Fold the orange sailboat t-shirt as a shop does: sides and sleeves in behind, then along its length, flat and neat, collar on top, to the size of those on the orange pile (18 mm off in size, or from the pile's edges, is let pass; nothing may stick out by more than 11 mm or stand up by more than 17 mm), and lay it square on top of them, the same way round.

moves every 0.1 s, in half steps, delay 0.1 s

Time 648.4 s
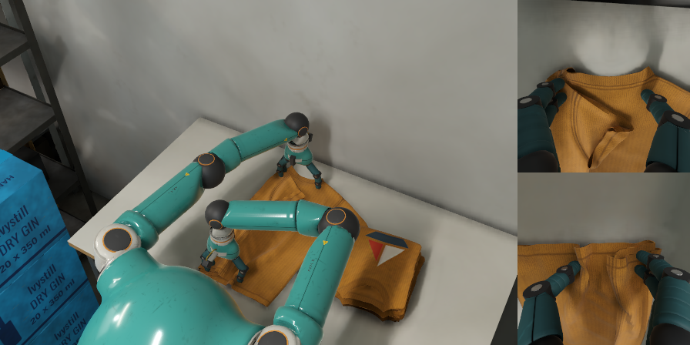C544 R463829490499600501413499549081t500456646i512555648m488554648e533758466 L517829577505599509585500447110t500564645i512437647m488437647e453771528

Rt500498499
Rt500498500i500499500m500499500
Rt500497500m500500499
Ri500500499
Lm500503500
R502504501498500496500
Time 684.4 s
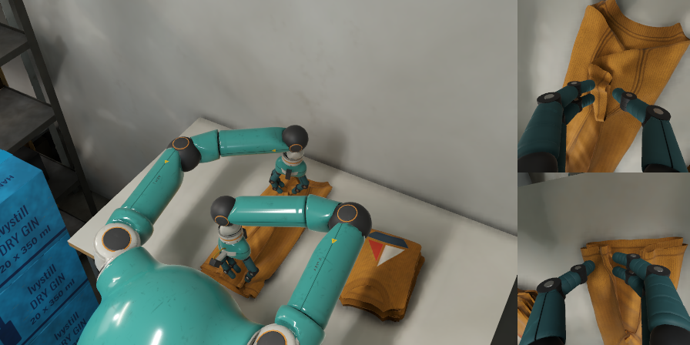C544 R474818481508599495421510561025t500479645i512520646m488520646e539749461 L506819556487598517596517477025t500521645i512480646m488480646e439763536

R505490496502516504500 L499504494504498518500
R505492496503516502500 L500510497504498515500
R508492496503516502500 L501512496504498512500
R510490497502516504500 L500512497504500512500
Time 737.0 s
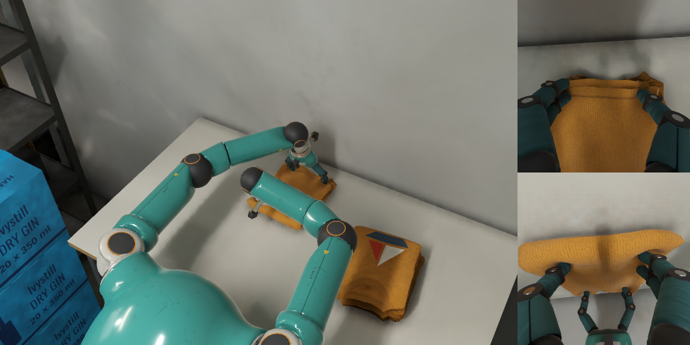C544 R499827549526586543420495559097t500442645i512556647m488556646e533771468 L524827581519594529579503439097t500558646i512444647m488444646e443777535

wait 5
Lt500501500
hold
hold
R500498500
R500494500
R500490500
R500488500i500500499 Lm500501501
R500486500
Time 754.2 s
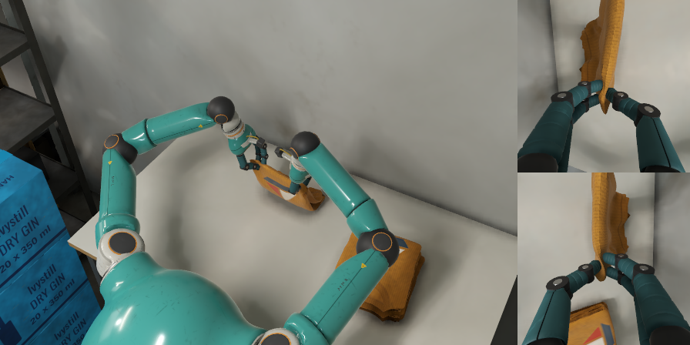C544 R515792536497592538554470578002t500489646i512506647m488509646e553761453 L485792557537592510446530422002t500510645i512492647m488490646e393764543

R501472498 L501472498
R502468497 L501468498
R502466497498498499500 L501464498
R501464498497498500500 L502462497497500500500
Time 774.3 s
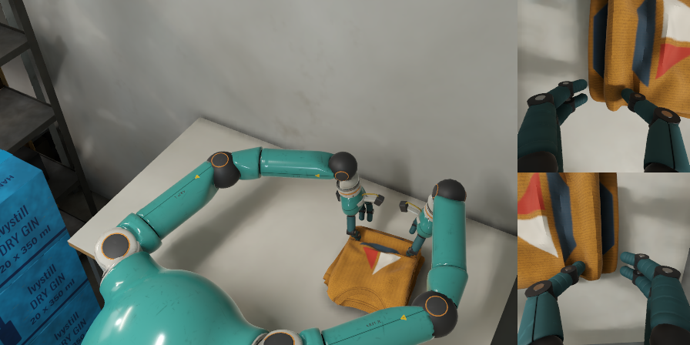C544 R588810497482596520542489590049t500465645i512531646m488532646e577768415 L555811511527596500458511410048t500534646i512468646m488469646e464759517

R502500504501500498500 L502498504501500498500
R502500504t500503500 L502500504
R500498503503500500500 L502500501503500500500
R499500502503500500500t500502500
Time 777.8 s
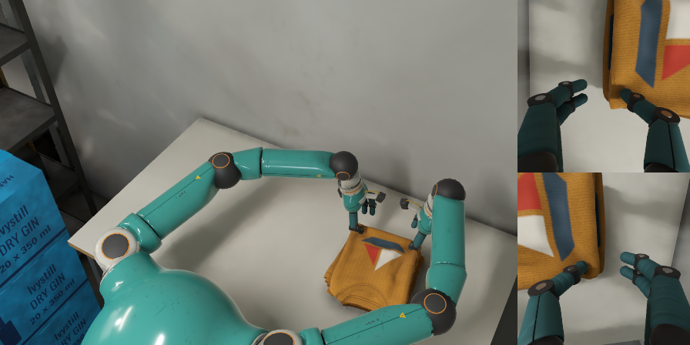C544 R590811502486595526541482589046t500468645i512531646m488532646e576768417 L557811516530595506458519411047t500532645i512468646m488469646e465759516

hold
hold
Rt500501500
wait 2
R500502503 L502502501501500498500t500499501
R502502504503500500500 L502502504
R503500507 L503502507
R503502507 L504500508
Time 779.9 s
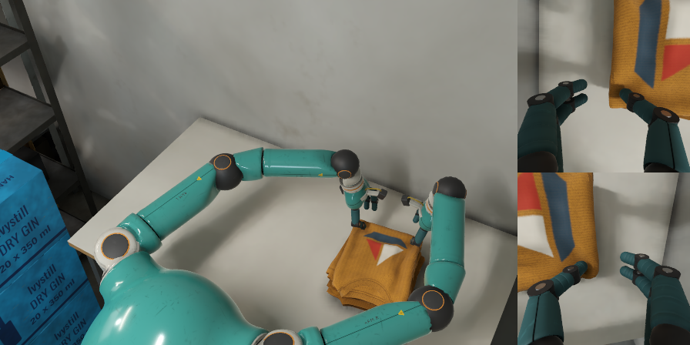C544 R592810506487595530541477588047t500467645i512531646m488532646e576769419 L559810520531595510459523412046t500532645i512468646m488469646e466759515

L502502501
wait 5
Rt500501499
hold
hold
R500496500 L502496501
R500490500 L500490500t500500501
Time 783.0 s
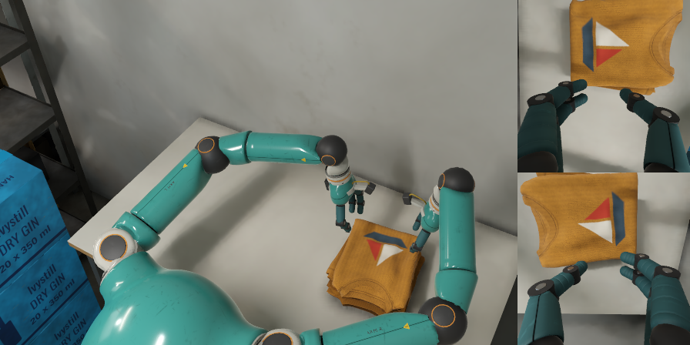C544 R584789482481597516543493590047t500468645i512531646m488532646e577758405 L545789498524597495458506409046t500532645i512468646m488469646e459747518

R488494465495500504500 L482492470494500501500
R489496467496500502500 L484496471495500504500
R490498473496500502500 L486498475496500502500
R492500477496500502500 L488498479496500502500
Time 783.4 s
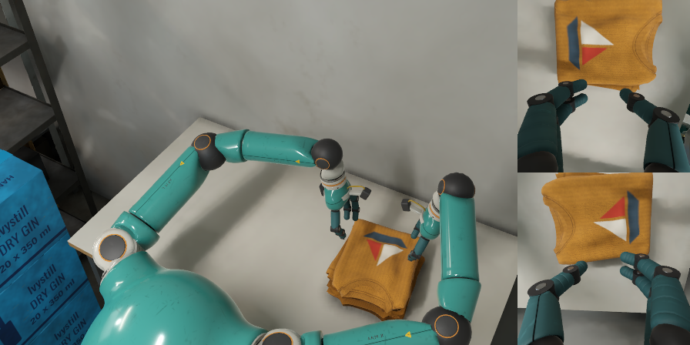C544 R581788474479597513543497590047t500468645i512531646m488532646e578758398 L540788491523597492458502409046t500532645i512468646m488469646e457745519

R494500484 L492498484
R496500488497500500500 L494500488
R497500493 L497500493
hold
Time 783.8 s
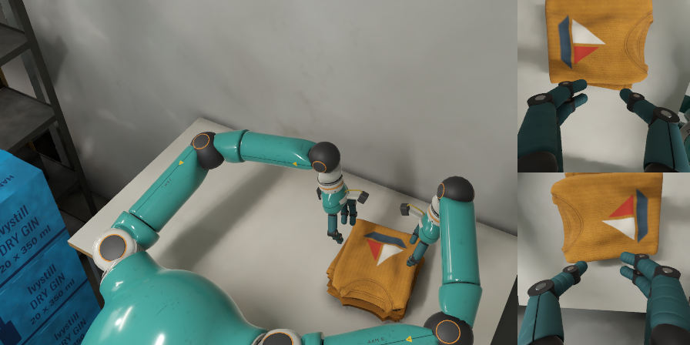C544 R580788471479597511543499590047t500468645i512531646m488532646e578758396 L539787489522597491458501409046t500532645i512468646m488469646e456745519

L500500500
hold
R500500500500498500500t500495500i500505500m500505500 Lt500497500i500504500m500503500
R498500499500496500500t500487500i500513500m500513500 L497500500498500499500t500494499i500505499m500505499
R495500497500494497500t500479500i500521500m500521500 L493500503t500498500i500503500m500503500
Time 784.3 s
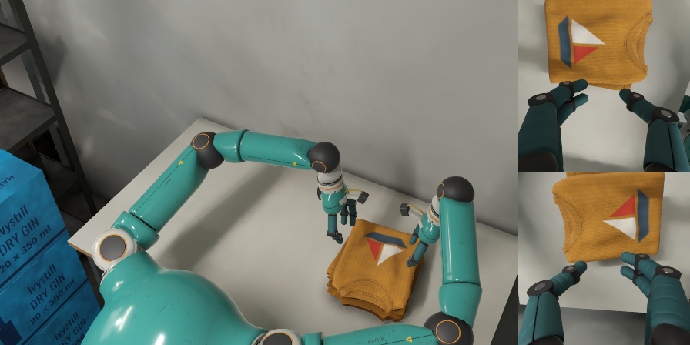C544 R580788471478597511542499591051t500465645i512534646m488534646e578758397 L539787489522597490458501409043t500531645i512470646m488470646e456745519

R492500494501490496500t500475500i500525500m500525500 L490500503498500496500t500493498i500505499m500505499
R490500490499486494500t500474500i500527500m500525500 L489502502t500501501i500500501m500500501
R488500489500484493500t500478500i500522500m500521500 L485502504496500495500
R485500490500482493500t500488500 L482502504496500495500
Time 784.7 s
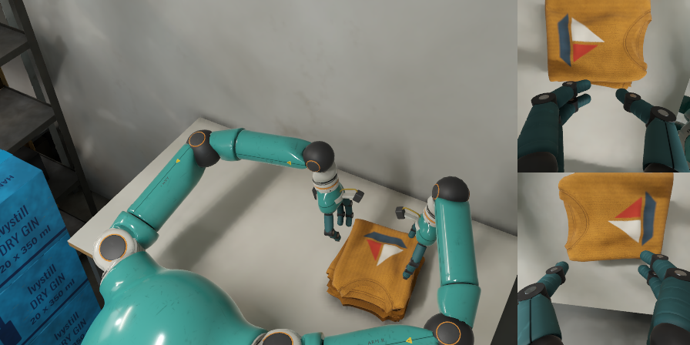C544 R578788469482598509533498594119t500431646i512568647m488567647e578757395 L536788489525596488458500409038t500528645i512473647m488473647e453745523

R482502487500478490500t500494500m500506500 L481504506497500493500i500499500
R480504486498474489500m500502500 L479506505496502492500
R480504483498474489500 L477506505494502491500
R477504484498472489500 L478506507494500491500
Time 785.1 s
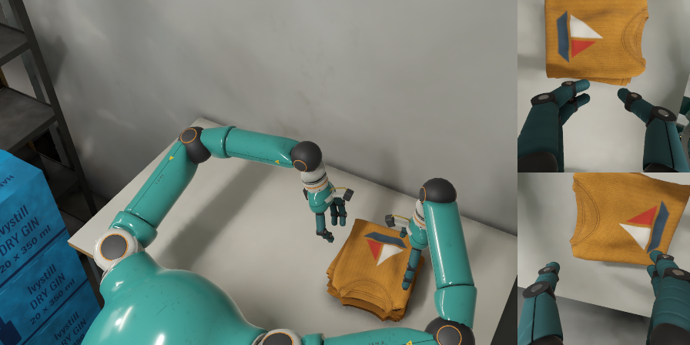C544 R575788466487599506518497598126t500425646i512573647m488573647e578757394 L532788490530594486457500409040t500529646i512472647m488472647e448747527

R477504484499472487500e498492486 L479508505497500490500
R479506485499472487500e498492486 L479510502496500492500
R479506485500472490500e498494489 L479510502496500492500
R479508485500472490500 L483508503496500492500
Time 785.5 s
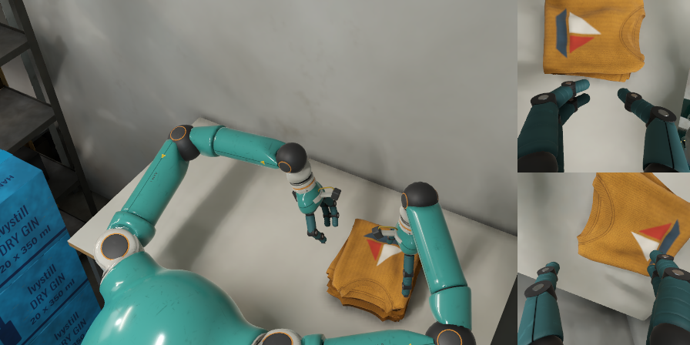C544 R570789463496600503496496600126t500425646i512573647m488573647e577756391 L528790491536592483458500409040t500529646i512472647m488472647e440749532

R479508485499472487500 L483510503494500491500
R478508487499472487500 L484510501494500491500
R478508487498472489500 L486512500496500492500
R480508486500472490500 L488512499497500490500
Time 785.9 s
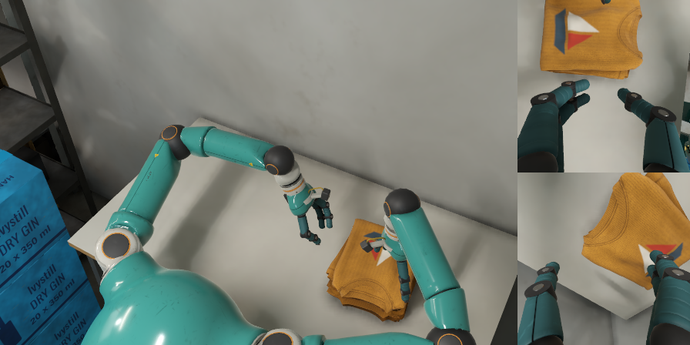C544 R566791460504600503475498597126t500425646i512573647m488573647e577755389 L524792491542588480458499409040t500529646i512472647m488472647e434752536

R480508486501472491500 L490514497497500490500
R478510487503474492500 L491514496496500492500
R478512487505474493500 L490514497496500492500
R479512488506474495500 L490516497496502492500
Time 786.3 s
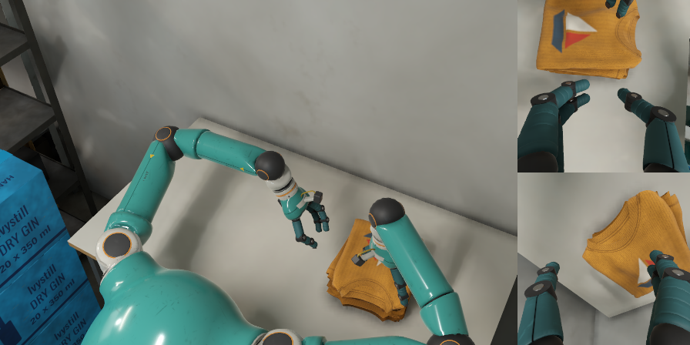C544 R561793457511599506455499590126t500425646i512573647m488573647e577755386 L522795491548585477458500409040t500529646i512472647m488472647e429755539

R479514488506474495500 L492518497496502492500
R479516488507474493500 L492520497496500492500
R479518488507474493500 L492522497496500492500
R481518489506474495500 L492522497494500491500e477514508
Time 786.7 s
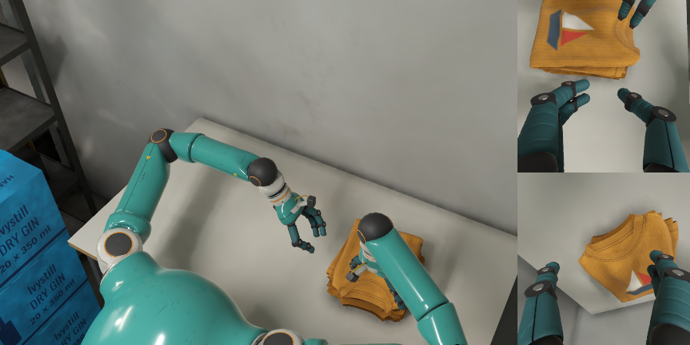C544 R557796454514598514438498579126t500425646i512573647m488573647e576755380 L521799490553581475457500410040t500529646i512472647m488472647e425759541

R481520489506472495500 L492524497495500489500
R479520488505472493500 L491524496497500490500
R481520489505474493500 L493524495497500493500
R481520492506476495500 L495526497496500492500
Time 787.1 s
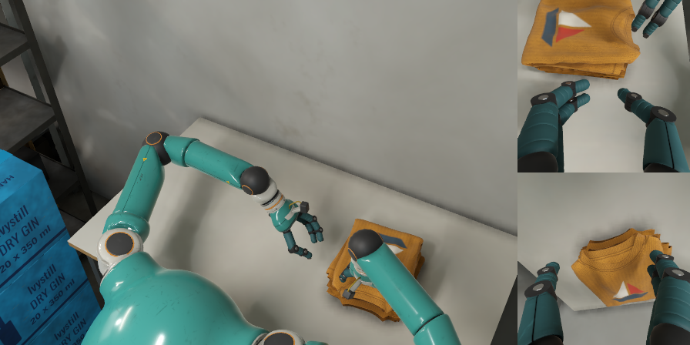C544 R552801452515596522422498562126t500425646i512573647m488573647e574755372 L519805489559576472457500410040t500529646i512472647m488472647e419764543

R484520491505478496500 L495524497496500492500
R486516492503482495500 L494520498496500495500
R487514494502484497500 L497518498498500496500
R491512496502486497500 L498514499498500496500
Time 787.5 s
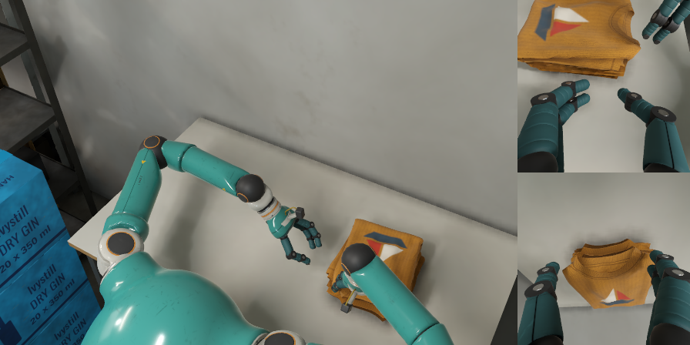C544 R549805450515595527414500550126t500425646i512573647m488573647e572754368 L518809488563572470457500410040t500529646i512472647m488472647e417768544

R494510498502490497500e501510496 L497510498
R494506498503494500500e504522498 L498508499500500497500
R497504498502496501500e503520500 L501506498
Re501508498
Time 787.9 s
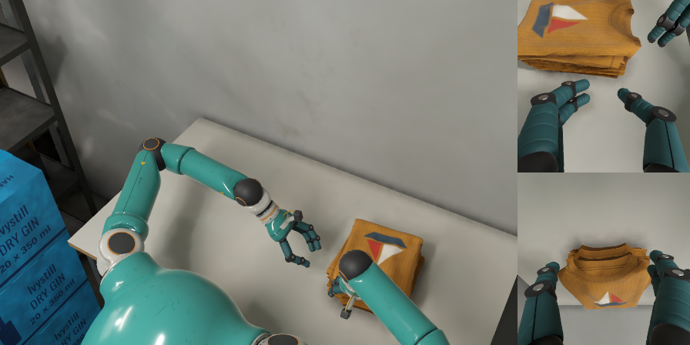C544 R547806450514595529411500545126t500425646i512573647m488573647e573758367 L518811488564571470457500410040t500529646i512472647m488472647e416770544

R500500500
hold
hold
R500500500497500500500t500505500i500495500m500496500
R502500501496498502500 L500500500500498500500
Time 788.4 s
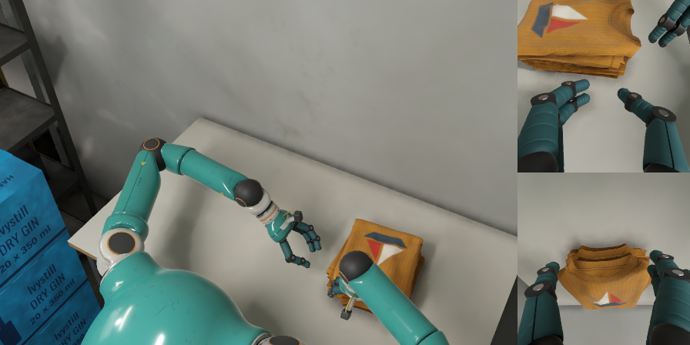C544 R547806450514595529411500545126t500425646i512573647m488573647e573758367 L518811488564571470457500410040t500529646i512472647m488472647e416770544

R504500505493498503500i500496500m500496500 L503498500500494500500
R507502507490498503500i500501500m500501500 L506498499500492500500
R509502509489496505500t500507502i500494502m500494502 L508498499500490503500
R509500509488494506500t500502500i500499500m500498500 L510498497500490503500
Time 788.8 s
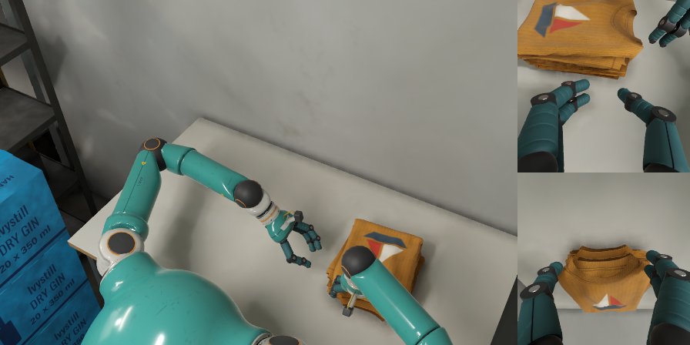C544 R548807451512596524410500543121t500431646i512569647m488569647e576761372 L519811488565571473462499408040t500529646i512472647m488472647e417769544

R507500510485494507500t500507502i500493501m500494501 L510496500502490501500
R507502510484496506500t500516502i500487502m500487502 L510498500500488500500
R507502510484496506500t500502500i500499500m500499500 L508498499499488502500
R510502510485494507500t500493497i500506498m500505498 L508498499500488503500
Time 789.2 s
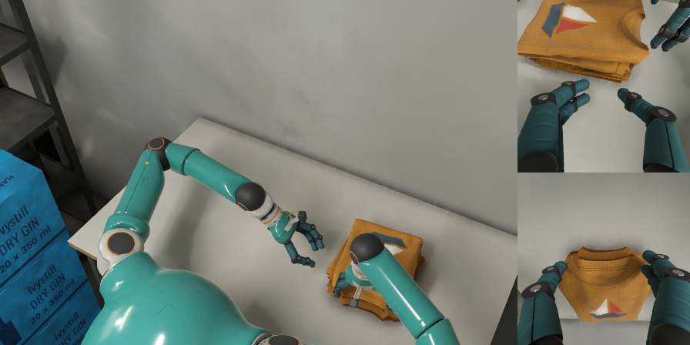C544 R550807453506599513408500540099t500443649i512558649m488559649e578766381 L521810488566572478470499405040t500529646i512472647m488472647e421769543

R510502510485494507500 L508496499502488501500
R507500510485496507500 L510498497502490501500
R507502510485496507500 L510498497500490503500e518492496
R509502511485494507500t500499500 L510498500499488502500e515492496
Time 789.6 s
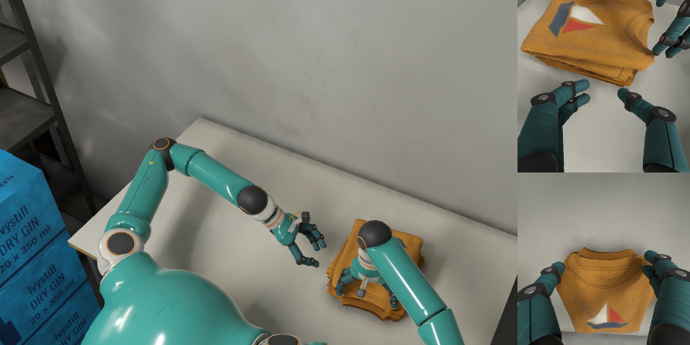C544 R552807455500600502407499536116t500433645i512566647m488566647e580770388 L523810488567573484477500403040t500529646i512472647m488472647e425767542

R509502511484494506500e501504533 L508498499500488500500e515494496
R507502510484494506500e502496528 L508498499502488501500
R507500507487496505500e500492524 L508496499502490501500
R507502507489496505500e499498526 L508498499500492503500
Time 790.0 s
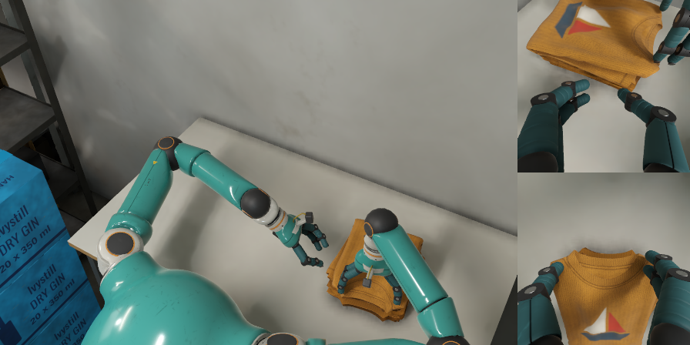C544 R553808457496600492405499533118t500432645i512566647m488567647e580770394 L524810487567574490485500401040t500529646i512472647m488472647e427766541

R505502506490496503500e500496517 L506500499499492502500
R504502505493498503500e498494516 L504500501500494500500
R502500504496498502500
L501498498
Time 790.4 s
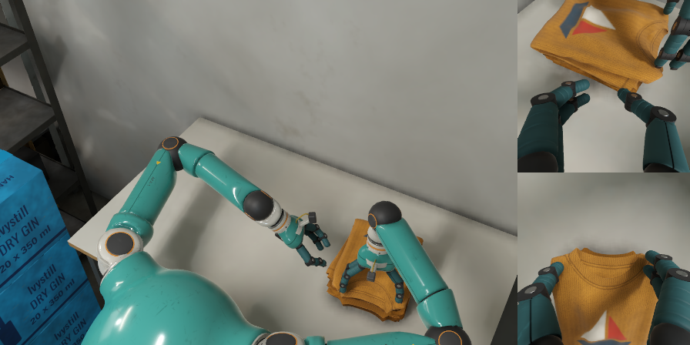C544 R554808458493599484405498530118t500432645i512566647m488567647e580769398 L526809487567574494491500400040t500529646i512472647m488472647e430766540

hold
hold
hold
Re501490498 L503502500
R500502500 L503504500
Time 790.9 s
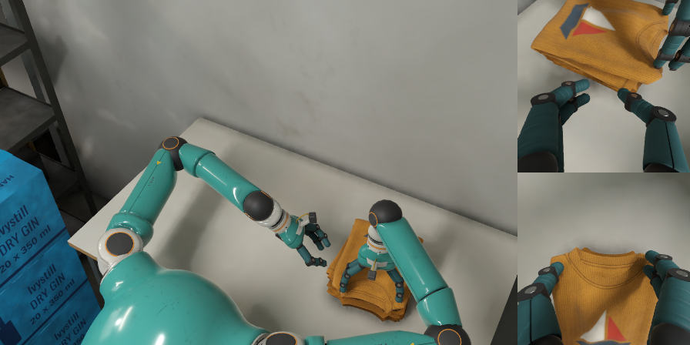C544 R554808458493598484405498530118t500432645i512566647m488567647e580768398 L526809487567574494491500400040t500529646i512472647m488472647e430766540

R500506500e499492494 L504506498
R500508500e498492496 L507508497500498500500
R500508500e500496497 L508508496
R500510500e500498497 L507510497
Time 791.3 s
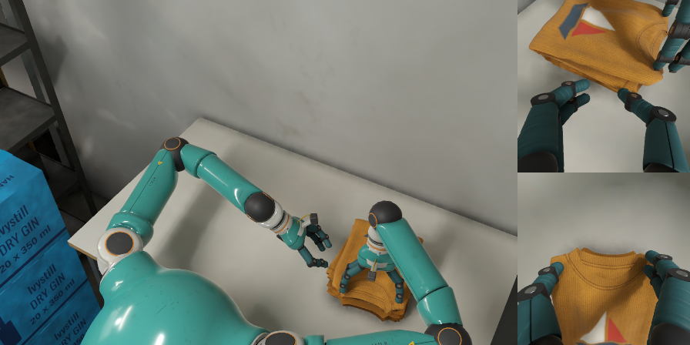C544 R555809458493598484405498530118t500432645i512566647m488567647e579767397 L527810487567574494491500400040t500529646i512472647m488472647e431766540

R500508500500502500500e501500496 L507506497
R500508500 L508508496
R500508500 L508508496
R500508500 L507508497
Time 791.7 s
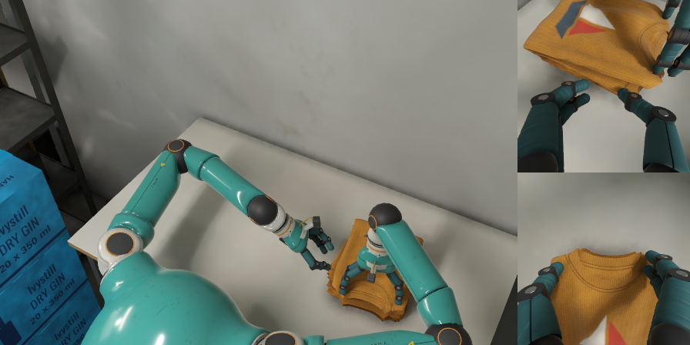C544 R555811458493598484405498531118t500432645i512566647m488567647e579767397 L529812486567574494492500400040t500529646i512472647m488472647e434768539

R500510500 L507508497
R500510500 L507508497
L505506496
R500504500 L504504498
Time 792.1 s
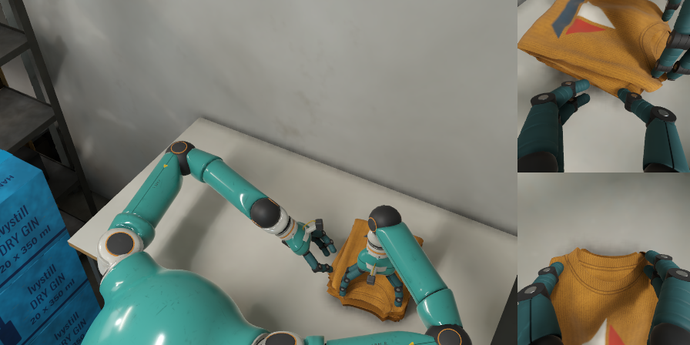C544 R554813458493598484405498531118t500432645i512566647m488567646e580768397 L530814485567574494492500400040t500529646i512472647m488472647e435769539

R500504500
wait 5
Rm500499501
hold
hold
Lt500501499
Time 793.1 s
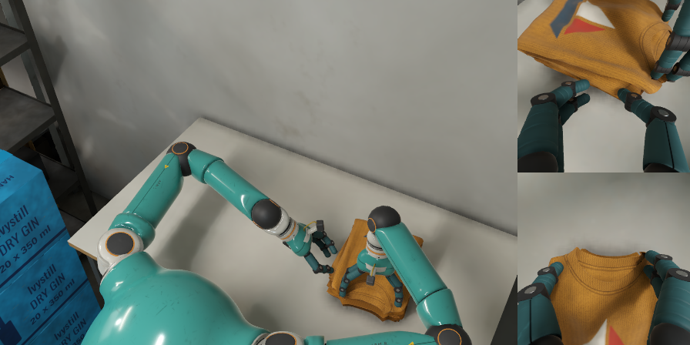C544 R554813458493598484405498531118t500431645i512566647m488567647e580768397 L531814485567574494492500400040t500529645i512472647m488472647e436769539

hold
R501504498500500500500t500501501
L501500498502500501500
L502500497t500500501
R502504501498500499500m500498500 L502500497
Rt500501500 L502502497
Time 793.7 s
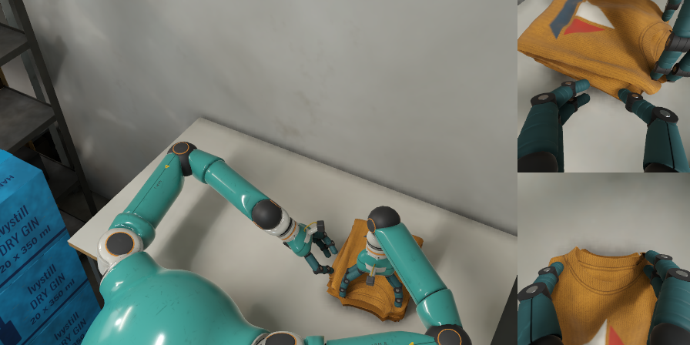C544 R554813458494598483405499530118t500432646i512566647m488568647e580768397 L531814485567574495492500400040t500529645i512472647m488472647e436769538

Rt500501500 L502502497
R500504500500500500500m500498500 L502502497
L503500495
L503500495
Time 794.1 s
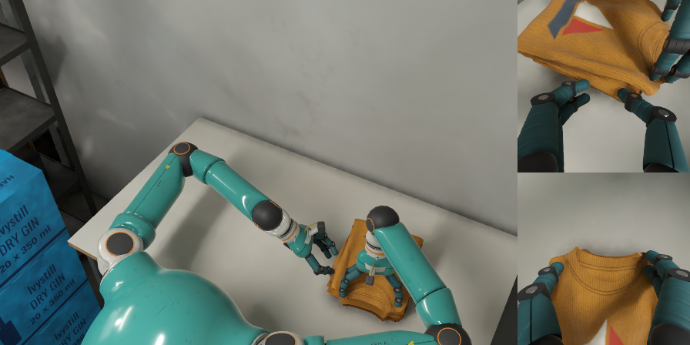C544 R554813458494598483405500530118t500432646i512566647m488567646e580768397 L531814484567574495492500400040t500529646i512472647m488472647e437769538

L502500494
R499502502t500502500 L501500496
R498502503 L501500496
Rm500498501 L502500494t500501500
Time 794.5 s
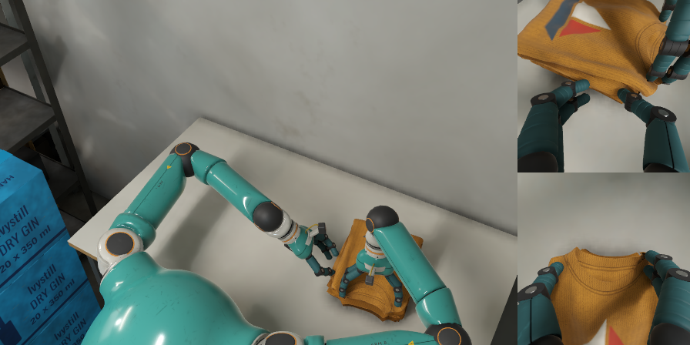C544 R554813458494598483405500530118t500432645i512566647m488567646e580768398 L531814483567574495492501400040t500529646i512472647m488472647e438769538

R498502503 L502500494
R496502502 L502500494
R495504504 L502500494
hold
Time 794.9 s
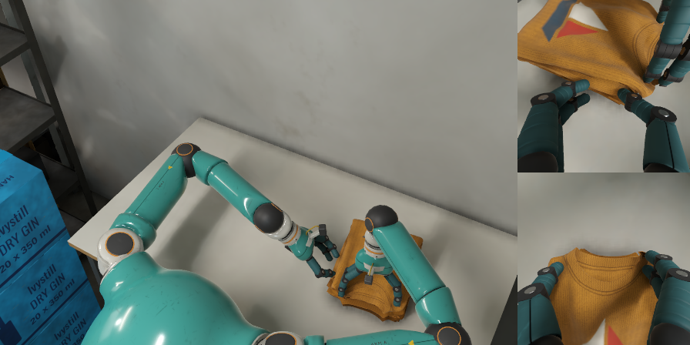C544 R554813458494598483405500530117t500432645i512566647m488565647e580768398 L532814482567574495492500400040t500529645i512472647m488472647e439769537

Rm500501500 L501500498
Rm500502500
Rt500502501
Rm500503500 L500500500
Lt500502500
Rm500504499
hold
Rm500504499 Lt500501500
hold
Rm500503499
Rm500503499
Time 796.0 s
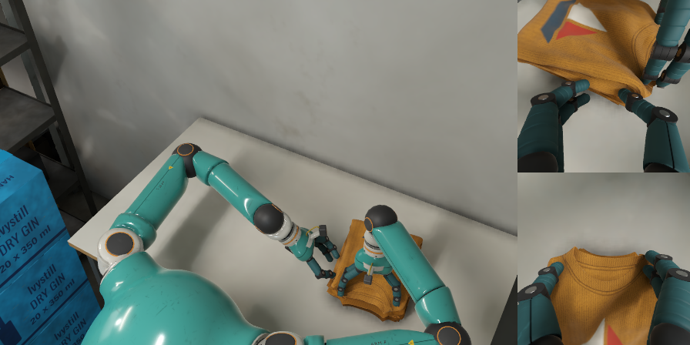C544 R553813458494598483405500530118t500432645i512566647m488567647e580768398 L532814481567574495492501400041t500530645i512472647m488472647e439769537

R499502502m500503499
R499500502 Lt500500501
R499496502
R499492502
R502490501501498498500
R502488501m500499500
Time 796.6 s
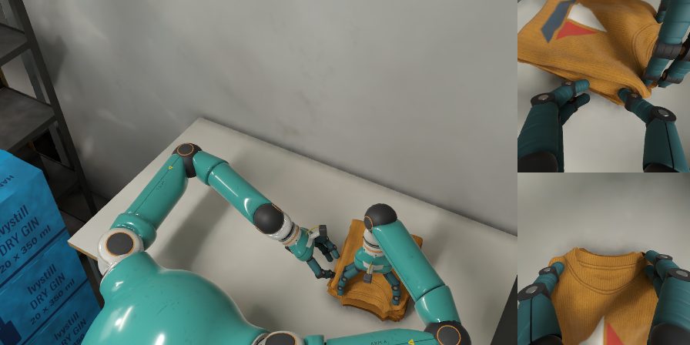C544 R553812459494598483405500530118t500433646i512566647m488569646e579768399 L532814481567574495492500400040t500529646i512472647m488472647e439769537

R502488501500500500500t500499500e497486500 Lt500500499
R502488501500502500500m500498500e498480496
R502488504503502500500e499482492
R503490507507504497500
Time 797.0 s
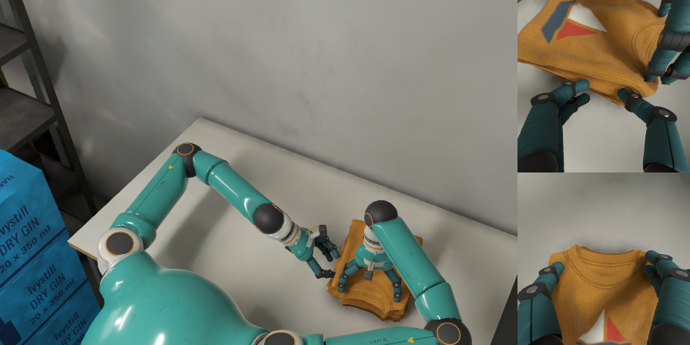C544 R554809459495599484405500530117t500432646i512566647m488567646e579765399 L532814481567574495492500400040t500529645i512472647m488472647e439769537

R504490508508506496500
R506488512510506497500
R508490516510506497500
R511492520510506497500
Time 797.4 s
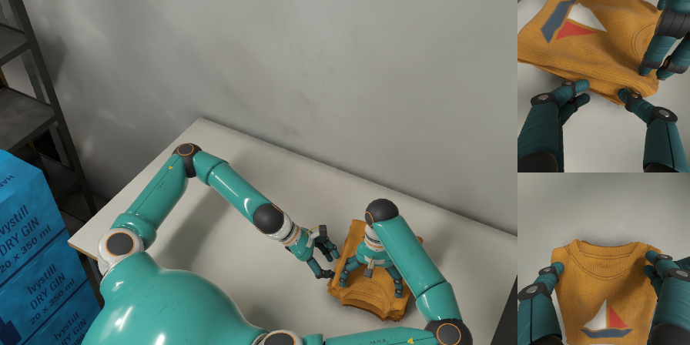C544 R555807462497600491406500535117t500432646i512566647m488567646e579763397 L532814481567574495492501400040t500529645i512472647m488472647e439769537

R511492523510506497500
R512492525510508497500
R512492525510506497500
R509494521508504496500
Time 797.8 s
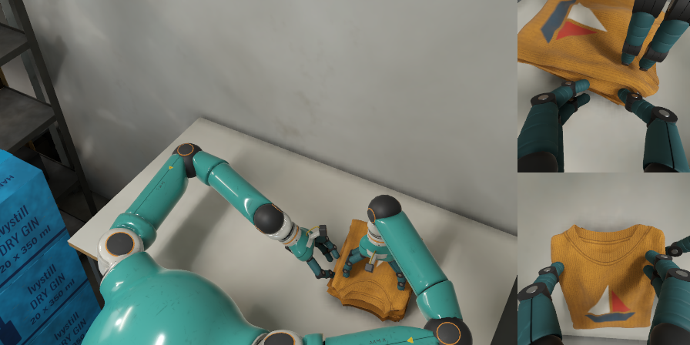C544 R557805467499600497408500539117t500432646i512566647m488567646e579763398 L532814481567574495492501400040t500529645i512472647m488472647e439769537

R505496513
hold
hold
R500502500
R500504503502502501500
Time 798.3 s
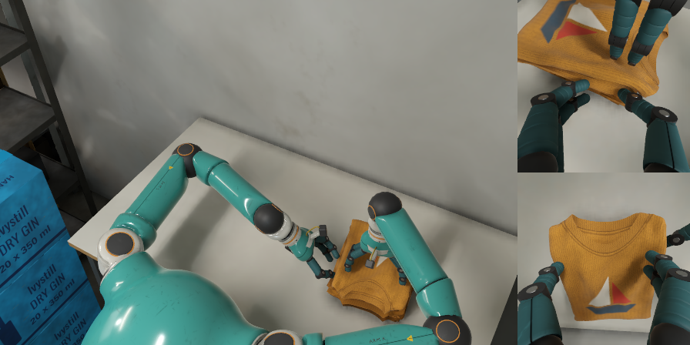C544 R558804469500600500408500540117t500432646i512566647m488567646e579763400 L532814481567574495492500400040t500529645i512472647m488472647e439769537

R500506503 L500502500
R502508504
R501510506
R498510506 L498502499
